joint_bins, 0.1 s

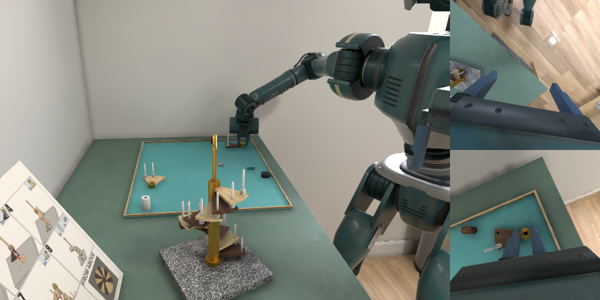R joints 100 128 -125 109 -133 82 124, 69 -647 30, -32 -38 -86, -76 65 0, 21. L joints 98 47 -75 117 -76 106 -107, 379 173 292, 0 0 -100, 0 100 0, 110. Torso joints 363. Base. Camera 936 307 504, -59 -72 -37, -78 62 2

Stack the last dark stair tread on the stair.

125 130 140 135 131 136 122 1 128 128 128 128 128 128 128 255 128 128 128 128
